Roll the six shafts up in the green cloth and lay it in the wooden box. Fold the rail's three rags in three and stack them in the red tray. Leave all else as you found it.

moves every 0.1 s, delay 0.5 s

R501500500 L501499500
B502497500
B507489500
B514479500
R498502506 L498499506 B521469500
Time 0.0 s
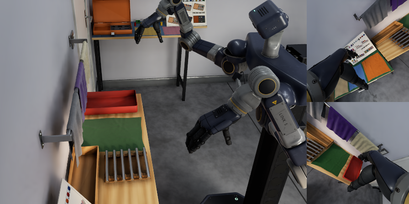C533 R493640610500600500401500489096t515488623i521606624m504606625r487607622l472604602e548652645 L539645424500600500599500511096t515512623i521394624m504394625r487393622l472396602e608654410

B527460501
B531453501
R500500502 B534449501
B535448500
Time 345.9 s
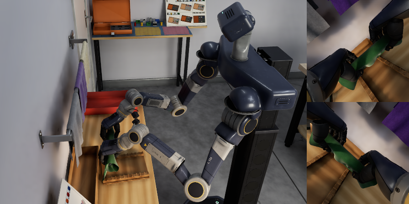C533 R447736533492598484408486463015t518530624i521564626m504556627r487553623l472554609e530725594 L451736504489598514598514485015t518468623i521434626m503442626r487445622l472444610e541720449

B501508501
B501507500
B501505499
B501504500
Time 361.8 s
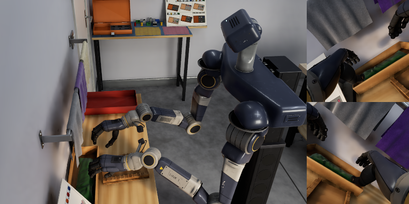C533 R441725517451585479417447481046t515516624i521577625m504577625r488578622l473580610e549733566 L446726473447584510585553501047t515484624i521422625m504423625r487422621l472420609e558730434

hold
R501500500
hold
hold
hold
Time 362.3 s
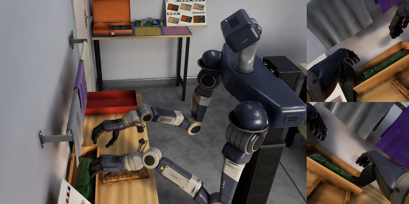C533 R441726517451584479417447482046t515516624i521577625m504577625r488578622l473580610e549733566 L446726473447584510585553501047t515484624i521422625m504423625r487422621l472420609e558730434

B500498500
B500493500
B499485500
B499476500
R501500504 B499468500
B499461500
B498454500
B498448500
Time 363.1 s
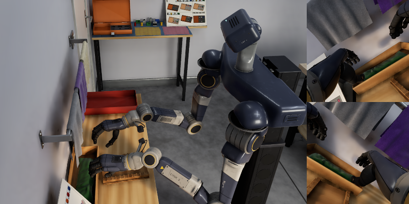C533 R441726520451585479417447482046t515516624i521577625m504577625r488578622l473580610e549733569 L446726475447584510585553501047t515484624i521422625m504423625r487422621l472420609e558730437

B498443500
B497439500
B497435500
B497432500
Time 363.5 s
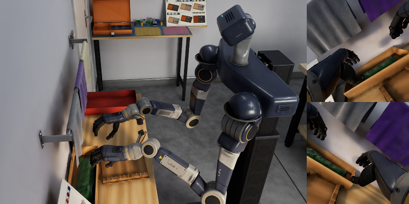C533 R439726537451584479417447482046t515516624i521577625m504577625r488578622l473580610e548733586 L444726492447584510585553501047t515484624i521422625m504423625r487422621l472420609e556730453

B497431500
B497431499
B497431499
B497432500
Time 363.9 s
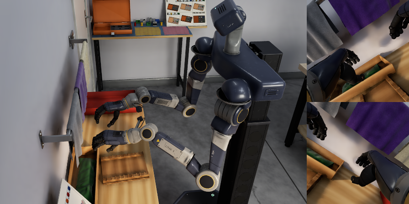C533 R437726563451584479417447482046t515516624i521577625m504577625r488578622l473580610e546733612 L442726519447584510585553501047t515484624i521422625m504423625r487422621l472420609e554730480

B498434500
R501499500 B498437500
B498442500
B498447500
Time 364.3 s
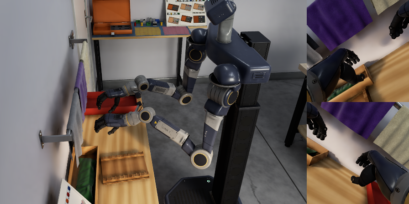C533 R435726594451584479417447482046t515516624i521577625m504577625r488578622l473580610e543733643 L440726550447584510585553501047t515484624i521422625m504423625r487422621l472420609e552730510

B498453500
B498459500
B498466500
B499474500
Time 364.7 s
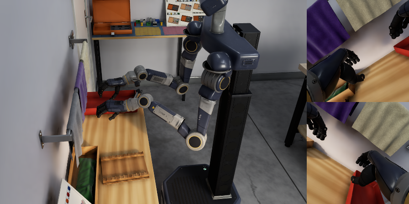C533 R432726622451584478417447482046t515516624i521577625m504577625r488578622l473580610e541733670 L438726578447584509585553501047t515484624i521422625m504423625r487422621l472420609e550730538

B500482500
B500490500
hold
hold
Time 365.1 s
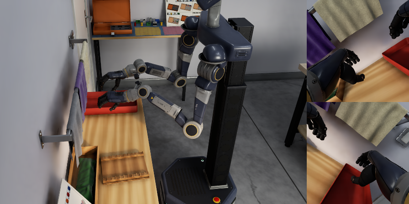C533 R431726641451584478417447482046t515516624i521577625m504577625r488578622l473580610e540733689 L436726596447584509585553501047t515484624i521422625m504423625r487422621l472420609e548730556

hold
hold
hold
R501498500500500502500t500498500i500502500m500502500r500502500l500502500 L501498500499500502500t500502500i500499500m500498500r500498500l500498500
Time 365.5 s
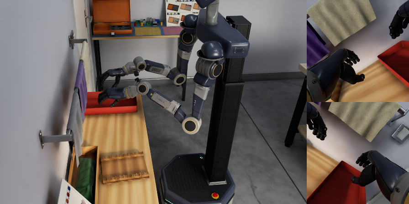C533 R431726646451584478417447482046t515516624i521577625m504577625r488578622l473580610e539733694 L436726601447584510585553501047t515484624i521422625m504423625r487422621l472420609e548730562

R501496499501500504500 L501496499499500504500
R501493497501500507500 L501493498498499506500
R501491496502501509500 L500490497496499509500
R500489496502501512500 L500488497495499512500
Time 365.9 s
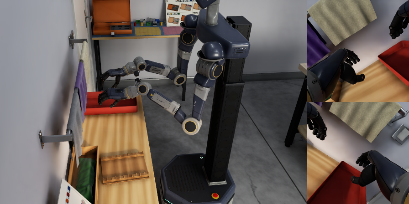C533 R431726645451584479417447482046t515516624i521577625m504577625r488578622l473580610e539733694 L436726600447584510585553501047t515484624i521422625m504423625r487422621l472420609e548730561

R499487496502501515500 L499487496495499514500
R499486495503501516500 L499486496494499515500
R499486495503502517500 L499485496494499516500
R499486495503502518500 L499485496494499517500
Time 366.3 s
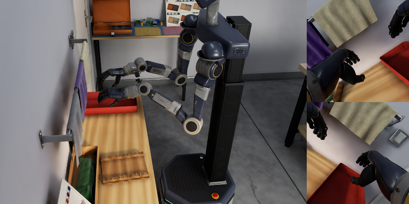C533 R430723644443580480422440481049t515515624i521579625m504579625r488580622l473582610e542733693 L435723600440580506580560499050t515485624i521421625m504421625r487420621l472418609e551731563

R499487495503501517500 L499486496494499516500
R499489496503500514500 L499488497495499513500
R500492497502500511500 L499491498496499511500
R499492498502501510500 L500493497496499510500
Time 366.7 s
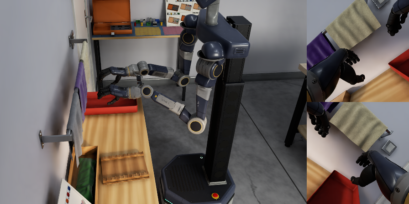C533 R429717643425565484438424480049t515515624i521579625m504579625r488580622l473582610e547734690 L434716597424565498565576494050t515485624i521421625m504421625r487420621l472418609e557733568

R499492498502501509500 L500493498496500509500
R499493499502501509500 L499493498497499508500
R499493499502501509500 L499493498497499508500
R499493498501500509500 L499492498496500509500
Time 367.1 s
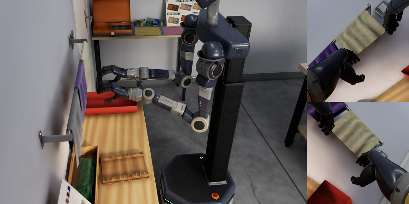C533 R428712641413548487456413478049t515515624i521579625m504579625r488580622l473582610e549734688 L433711596412548493548587489050t515485624i521421625m504421625r487420621l472418609e560734573

R499492498501500511500 L499491497496499511500
R498490497502501514500 L498490498495499513500
R498490496503501516500 L498490499494500515500
R497491497503500516500 L497491499495501515500
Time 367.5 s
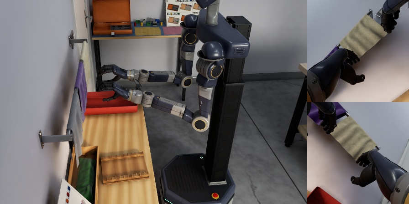C533 R427709640407536490467409476049t515515624i521579625m504579625r488580622l473582610e549734688 L432708595407536489537591484050t515485624i521421625m504421625r487420621l472418609e561734574

R497493498503499515500 L497493499495501514500
R497494500503498514500e480495514 L497494499495501513500
R497495500503497514500e477493517 L497495500495503513500e478489475
R496495501503496514500e474491518 L496495500494504513500e474486470
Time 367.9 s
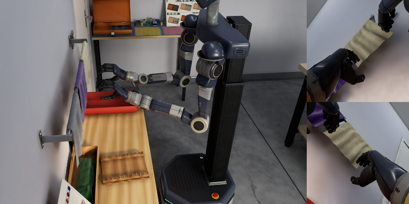C533 R425704639402517491485405473049t515515624i521579625m504579625r488580622l473582610e545734690 L430703594402517486520595477050t515485624i521421625m504421625r487420621l472418609e558733569

R496496500503495514500e471489518 L496496498494504513500e472484473
R496496501503495514500e470487518 L496497499495505513500e472482477
R496496501503495513500e469485516 L496496499495506512500e471480480
R496496501503495512500e470483513 L496496499495506511500e472480484
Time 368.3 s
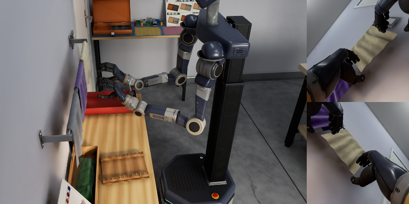C533 R424701638401496489508405469049t515515624i521579625m504579625r488580622l473582610e537732695 L429700594401496489500595469050t515485624i521421625m504421625r487420621l472418609e551730560

R496497501502495510500e472483509 L497497498495505510500e474481489
R496497501502495509500e476485506 L497497499496504509500
R498497500502496507500e480488503 L498497499497503507500e481487496
R499498500501498505500 L499498500498503504500
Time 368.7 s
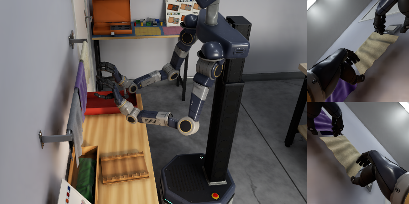C533 R422699638404478482527410467049t515515624i521579625m504579625r488580622l473582610e528728701 L427698593402478496481591462050t515485624i521421625m504421625r487420621l472418609e542725551

R500498500501499503500 L500498500498502502500
hold
hold
hold
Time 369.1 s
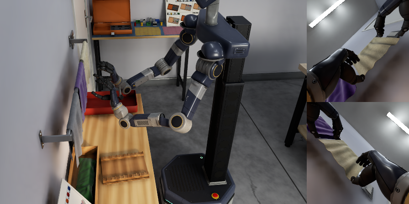C533 R420697638411464473544416467049t515515624i521579625m504579625r488580622l473582610e514721706 L425696593407463505465584458050t515485624i521421625m504421625r487420621l472418609e530716545

R498500500e492494501 L498500500
R494500500e487491500 L495500499
R489499499e484489498 L491499499
R486499498e481487495 L488499499
R484500499e479485492 L486499498
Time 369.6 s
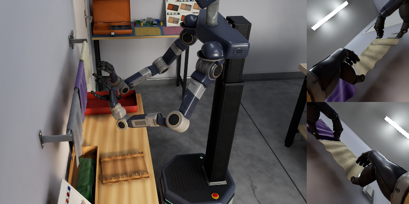C533 R420697638412462472546418467049t515515624i521579625m504579625r488580622l473582610e513719706 L425696593408462508462582457050t515485624i521421625m504421625r487420621l472418609e528714545

R485499499e482487489 L486499498
R487499499e486491489 L488498499
R490499499 L492499500
R494497499 L495497500
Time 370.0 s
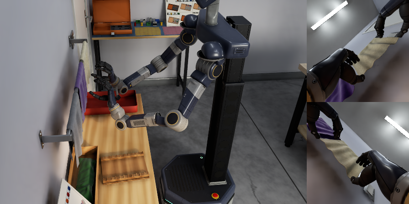C533 R416697637412461472547418467049t515515624i521579625m504579625r488580622l473582610e506715705 L421696592408462508463582457050t515485624i521421625m504421625r487420621l472418609e524713546

R498494500 L498495499
R500494500 L499494499
R500495500 L500494500
hold
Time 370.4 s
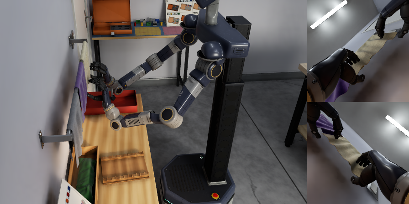C533 R409697637412462472546418467049t515515624i521579625m504579625r488580622l473582610e500711701 L415696592408462508462582457050t515485624i521421625m504421625r487420621l472418609e519710549

R501498500 L501498500
hold
hold
hold
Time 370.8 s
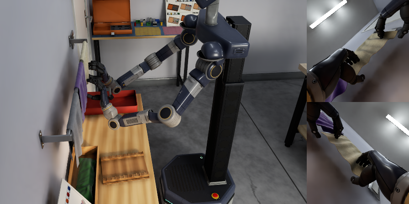C533 R407695636412462472546418467049t515515624i521579625m504579625r488580622l473582610e499710701 L414694591408462508463582457050t515485624i521421625m504421625r487420621l472418609e518709549

hold
hold
hold
R502499501t500505500i500496500m500496500r500496500l500498500 L502499500t500495500i500504500m500504500r500504500l500505500
